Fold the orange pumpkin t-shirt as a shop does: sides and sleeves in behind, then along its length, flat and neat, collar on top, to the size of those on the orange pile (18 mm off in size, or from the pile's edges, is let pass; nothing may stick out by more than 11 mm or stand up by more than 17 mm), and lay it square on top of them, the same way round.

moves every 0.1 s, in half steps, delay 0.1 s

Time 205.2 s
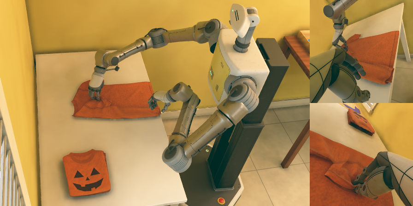C546 R468894621498600494470494405000t517543635i526555636m502551634r489550631e549835692 L553872590500600500584500446035t514475634i525423636m507424636r488423632e569842490

Rt505539479
Rt505539479
Rt505539479
Rt505539479
Rt505539479
Rt505539479
Rt505539479
Rt505539479
Rt505539479
Rt505539479
Rt505539479
Rt505539479
Rt505539479
R502496498t505539479
R502488496t505539479
R500478494498498500500t505539479
R500464490498496500500t505539479
R501454486498494500500t505539479
R501452482496494500500t505539479
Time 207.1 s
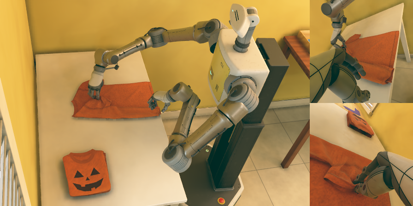C546 R468891620498600493471493404000t517544635i527555636m503551635r489550631e548834693 L553872590500600500584500446035t514475634i525423636m507424636r488423632e569842490

R501456480496494500500t505539479
R501458476498494500500t505539479
R501462474500492500500t505539479
R501464470500492500500t505539479
R503464466502492500500t505539479
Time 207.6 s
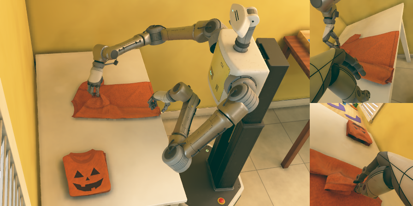C546 R468880614498600491477491403000t517544635i527555636m503551635r489550631e545830692 L553872590500600500584500446035t514475634i525423636m507424636r488423632e569842490

R505464462504492500500t505538479
R504464460504492500500t505538479
R504468458504492498500t505538479
R504472454504492498500t505538480
R504478454504492500500t505538480
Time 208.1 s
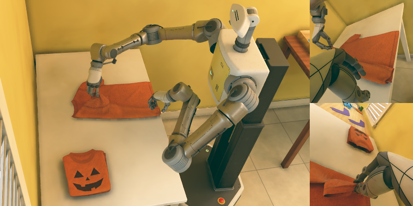C546 R468871605499600494484494401000t518545635i527555636m503551635r489550631e539825686 L553872590500600500584500446035t514475634i525423636m507424636r488423632e569842490

R506484454504492500500t505538480
R506490454506492500500t505538480
R504496454510492500500t505538480
R504500452510492500500t505538480
R504500450510492502500t505538480
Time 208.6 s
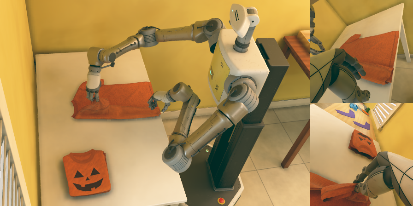C546 R469868593500600499492499400000t518545635i527555636m503551635r489550631e533823676 L553872590500600500584500446035t514475634i525423636m507424636r488423632e569842490

R504500450510492502500t505538480
R504500450510492500500t505538480
R506502452510492500500t505538480
R506506454510494502500t505537480
R506510456510494502500t505537480
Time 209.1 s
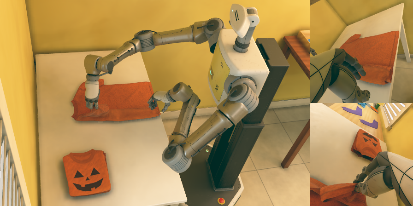C546 R469869580500600508499508400000t518545635i527556636m503551635r489550631e528820662 L553872590500600500584500446035t514475634i525423636m507424636r488423632e569842490

R506516460508496500500t505537480
R507522464506496500500t505537480
R507524470506498502500t505537480
R507520476506498502500t505537480
R505512484t505537480
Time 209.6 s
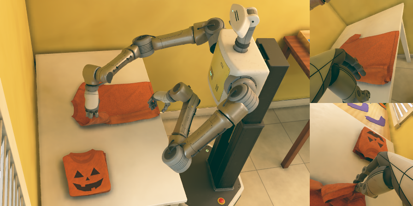C546 R470874570500599516503516401000t518545635i527556636m503551635r489550631e527819650 L553872590500600500584500446035t514475634i525423636m507424636r488423632e569842490

R504506492t505537480
Rt505537480
Rt505537480
Rt505537480
Rt505537480
Rt505537480
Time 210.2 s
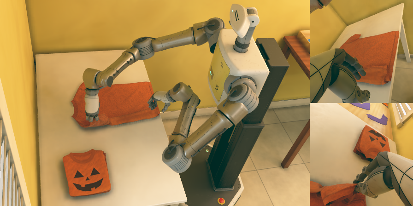C546 R470876568499598517504517402000t518545635i527556636m503551635r489550631e527819647 L553872590500600500584500446035t514475634i525423636m507424636r488423632e569842490

R502498502t505537480
R502498504t505537480
Rt505537480
Rt505537480
Rt505537480
Rt505537480
R502494504t505537480
R500488512496500500500t505537480
R497482522492500500500t505537480
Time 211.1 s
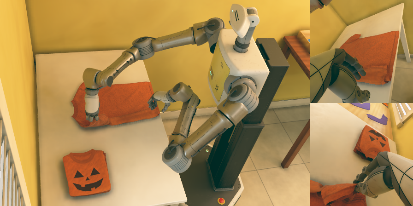C546 R470876568499598517504517402000t518545635i527556636m503551635r489550631e527819647 L553872590500600500584500446035t514475634i525423636m507424636r488423632e569842490

R495478530488502500500t505537480
R493478536488504500500t505537480e502498540
R493484538486502499500t505537480e504500540
R491488538486502499500t505537480
R491494538486504501500t505537480
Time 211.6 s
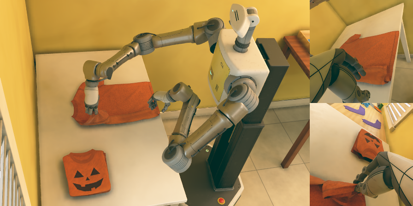C546 R469872575499600508502508400000t518545635i527556636m503551635r489550631e528820658 L553872590500600500584500446035t514475634i525423636m507424636r488423632e569842490

R493500538486504501500t505537480
R494506540486504501500t505537480
R492510542486504501500t505537480
R492512540486506501500t505537480
R492516540486506499500t505537480
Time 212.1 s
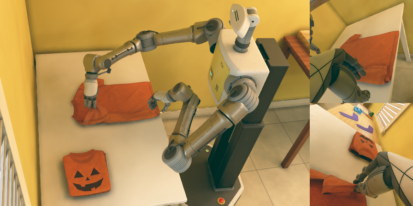C546 R466872585499600495499495400000t518545635i527556636m503551635r489550631e532824668 L553872590500600500584500446035t514475634i525423636m507424636r488423632e569842490

R493518536486504499500t505537480
R493518534486504501500t505537480
R495520532488506500500t505537480
R495520528488506500500t505537480
R495524526488504502500t505537480
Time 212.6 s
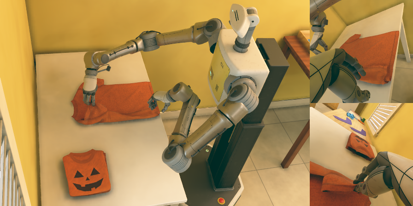C546 R463877595499598482494482402000t518545635i527556636m503551635r489550631e536829675 L553872590500600500584500446035t514475634i525423636m507424636r488423632e569842490

R497528524488504502500t505537480
R497532524488506502500t505537480
R497532520488506500500t505537480
R499532518490504500500t505537480
R501526514492504500500t505537480
